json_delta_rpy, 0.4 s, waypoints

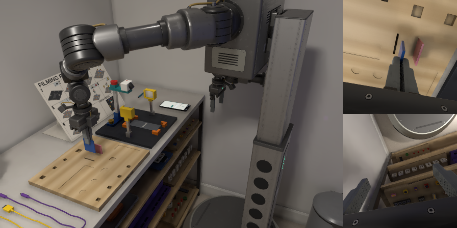R 226 -221 26, 0 0 -100, 0 100 0, 110. L 488 446 107, 0 0 -100, 10 -100 0, 3. Base. Camera -258 1043 703, 46 -75 -48, -86 -51 -2

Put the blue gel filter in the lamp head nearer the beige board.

{"right": {"position": {"x": 0.3, "y": -0.3, "z": -0.1}}, "left": {"position": {"x": -13.6, "y": -126.0, "z": 92.0}, "rotation": {"roll": -0.5, "pitch": 3.6, "yaw": 0.5}, "grip": 0.00}, "base": {"forward": 0.1, "left": 0.0, "turn_left": 0.0}}
